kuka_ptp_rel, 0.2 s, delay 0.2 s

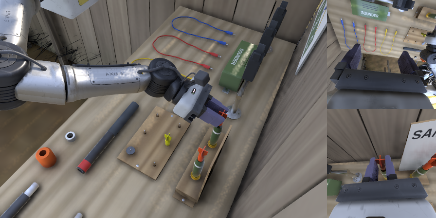R joints 94 52 -110 106 8 -46 -84, 666 -270 171, 94 7 -33, 8 -100 0, 21. L joints 114 9 -93 64 111 -101 57, 583 14 368, 0 0 -100, 0 -100 0, 94. Torso joints 311. Base. Camera 718 -657 676, -28 53 -80, 87 50 2

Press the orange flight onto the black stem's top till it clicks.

R: PTP_REL {A1 -0.71, A2 -0.23, A3 0.14, A4 -0.37, A5 -0.72, A6 0.04, A7 0.44}
R: GRIP(11.0)
L: PTP_REL {A1 0.00, A2 0.03, A3 0.00, A4 0.05, A5 0.01, A6 -0.01, A7 0.02}
